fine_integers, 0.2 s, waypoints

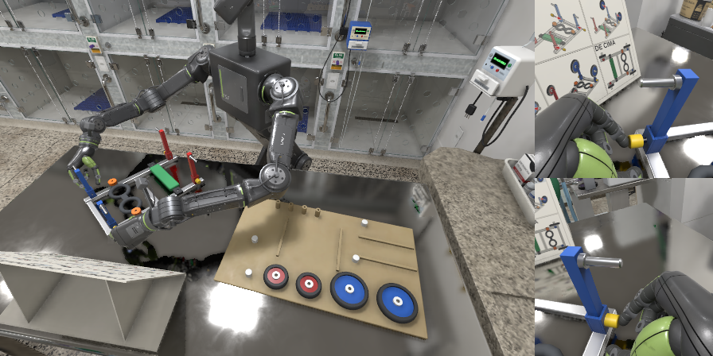R 658 -141 38, 3 69 -73, 100 -4 0, 13, tips 15 27 124, 15 66 126, 6 44 74, -10 40 66, -21 39 60. L 658 126 37, 2 -72 -69, -100 -3 1, 13, tips 15 -27 124, 15 -67 125, 7 -43 74, -10 -40 66, -21 -39 59. Base. Camera 698 782 725, -51 -51 -69, -71 70 1
65801,-14083,3778,-18178,-17476,-7262,1272,1473,2719,12410,1470,6625,12571,628,4357,7418,-954,4041,6581,-2097,3909,5960,65791,12588,3661,17790,-17168,7529,1254,1456,-2744,12410,1475,-6656,12511,655,-4339,7414,-1009,-3981,6589,-2115,-3929,5943,0,0,0

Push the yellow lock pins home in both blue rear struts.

65636,-13265,3960,-17966,-17552,-7306,1267,1433,2694,12484,1496,6536,12573,653,4362,7411,-955,4040,6591,-2163,3912,5957,65634,11745,3801,17577,-17242,7549,1133,1474,-2753,12412,1576,-6355,12511,648,-4348,7415,-1012,-3983,6605,-2095,-3958,5896,-9,13,1
